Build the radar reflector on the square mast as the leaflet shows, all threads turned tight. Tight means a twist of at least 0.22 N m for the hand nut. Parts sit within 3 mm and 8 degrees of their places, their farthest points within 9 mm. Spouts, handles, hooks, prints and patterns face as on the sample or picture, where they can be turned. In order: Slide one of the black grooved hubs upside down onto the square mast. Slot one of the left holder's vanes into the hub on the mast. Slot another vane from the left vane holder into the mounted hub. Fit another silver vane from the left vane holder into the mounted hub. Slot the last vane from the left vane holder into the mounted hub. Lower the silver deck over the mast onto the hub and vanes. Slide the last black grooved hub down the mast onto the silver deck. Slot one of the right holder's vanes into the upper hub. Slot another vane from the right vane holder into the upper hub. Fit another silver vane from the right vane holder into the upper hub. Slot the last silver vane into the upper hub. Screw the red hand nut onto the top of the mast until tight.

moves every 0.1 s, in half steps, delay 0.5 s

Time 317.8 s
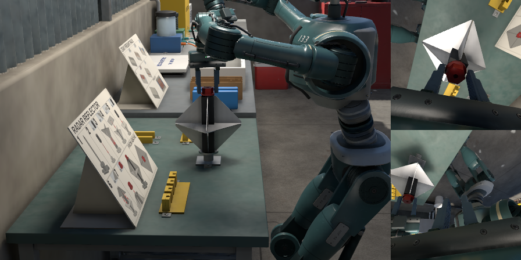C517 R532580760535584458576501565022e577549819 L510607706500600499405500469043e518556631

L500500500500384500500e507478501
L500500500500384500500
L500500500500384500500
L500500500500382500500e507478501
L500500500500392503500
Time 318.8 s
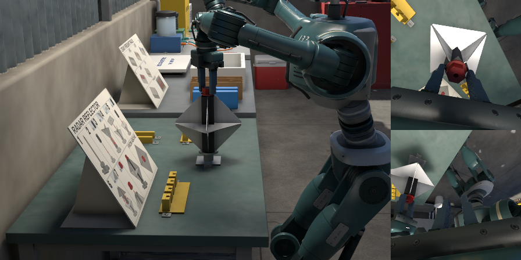C517 R532580760535584458576501565022e577549819 L510607706500600499573499431043e521547632

L500500500500502500460
L500500500500502500460
L500500500500500500467
L500500500500502500500
L500500500500528500500
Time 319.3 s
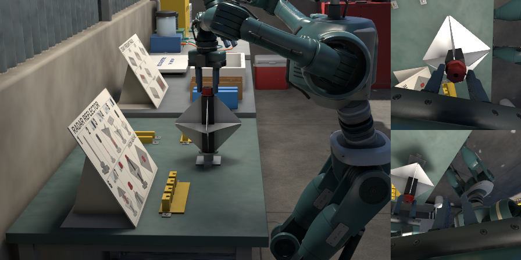C517 R532580760535584458576501565022e577549819 L510607706500600499589499454042e522545632

L500500500500562500500
L500500500501592499500e493516496
L500500500501608499500
L500500500501614499500
L501500499500616497500
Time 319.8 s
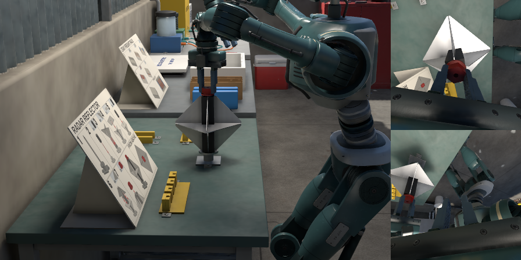C517 R532580760535584458576501565022e577549819 L510607706500600499585499447030e522545632

L501500499500618497500e494520497
L501500499500616497500
L501500499500618497500
L501500499500616497500e494518500
L501500499499618496500
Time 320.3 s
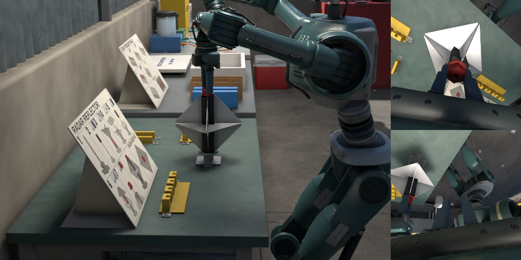C517 R532580760535584458576501565022e577549819 L510607706500600499508499400030e520551632

L501500499497618497500
L500500497497618497500
L500500497499618499500e497512500
L500500497499616499500
L500500497499618499500
